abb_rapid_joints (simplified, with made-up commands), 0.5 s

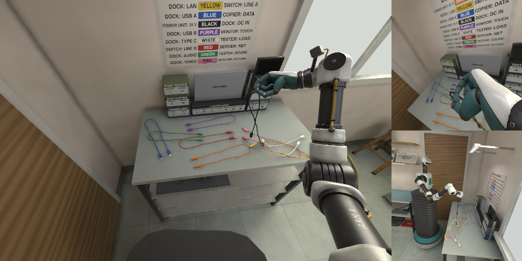R joints 51 27 85 77 -96 23, 579 -219 1170, -22 74 -63, 96 29 0, 0, tips 18 39 107, 19 50 108, 7 45 63, -10 43 56, -22 42 51. Torso joints 396. Base. Head 1 46. Camera 79 -3 1499, 68 2 -73, 2 -100 0
MoveAbsJ [50.9,27.0,84.6,76.7,-96.4,23.2], v10, fine, tool0;
g_MoveTo 0.0;
Set_thumb [17.7,39.0,106.8];
Set_index [19.3,50.3,108.2];
Set_middle [6.5,44.8,62.7];
Set_ring [-9.9,43.1,56.2];
Set_little [-21.6,41.8,51.2];
Set_torso [396.2];
Set_base [0.0,0.0,0.0];
Set_head [1.3,46.1];

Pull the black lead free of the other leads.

MoveAbsJ [53.0,26.0,94.7,81.1,-97.5,38.7], v200, fine, tool0;
Set_thumb [20.7,60.6,91.4];
Set_index [24.5,30.7,91.8];
Set_middle [6.5,44.6,62.9];
Set_ring [-10.1,43.0,55.9];
Set_little [-21.2,41.8,51.2];
Set_base [0.0,0.1,0.0];
Set_head [1.3,46.0];
